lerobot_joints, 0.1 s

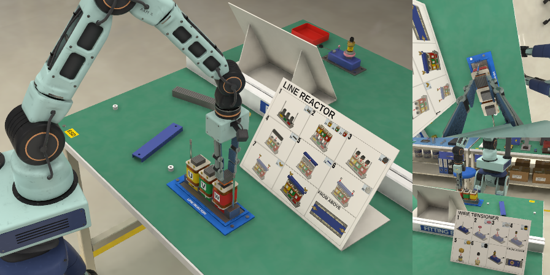R joints -3 30 -11 111 8 40 64, 482 -53 153, 0 0 -100, -98 -22 0, 31. Torso joints 410. Base. Camera -105 -1092 1165, 36 71 -61, 89 -45 0
{"j1.pos": -2.8, "j2.pos": 29.9, "j3.pos": -11.3, "j4.pos": 111.3, "j5.pos": 8.4, "j6.pos": 39.7, "j7.pos": 63.9, "grip.pos": 23, "t1.pos": 410.2, "forward.pos": 0.0, "left.pos": 0.0, "turn_left.pos": 0.0}

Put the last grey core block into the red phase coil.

{"j1.pos": -2.7, "j2.pos": 30.4, "j3.pos": -11.2, "j4.pos": 111.5, "j5.pos": 8.6, "j6.pos": 38.9, "j7.pos": 63.8, "grip.pos": 13, "t1.pos": 410.3, "forward.pos": 0.0, "left.pos": 0.0, "turn_left.pos": 0.0}
